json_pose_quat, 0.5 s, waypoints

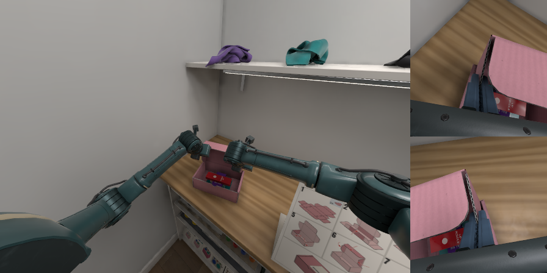R 607 26 165, 64 -11 -76, -18 -98 0, 2. L 624 219 167, 65 0 -76, 2 -100 1, 2. Base. Head 19 31. Camera 115 29 591, 81 28 -51, 32 -95 0
{"right": {"position": [0.607, 0.026, 0.165], "rotation": [0.028, 0.936, -0.084, 0.342], "gripper": 0.002}, "left": {"position": [0.624, 0.219, 0.167], "rotation": [0.001, 0.939, 0.009, 0.344], "gripper": 0.002}, "base": [0.000, 0.000, 0.000], "head": [0.329, 0.536]}

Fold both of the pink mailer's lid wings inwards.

{"right": {"position": [0.578, 0.028, 0.138], "rotation": [0.026, 0.856, -0.085, 0.508], "gripper": 0.000}, "left": {"position": [0.596, 0.221, 0.139], "rotation": [0.018, 0.861, 0.017, 0.509], "gripper": 0.000}}
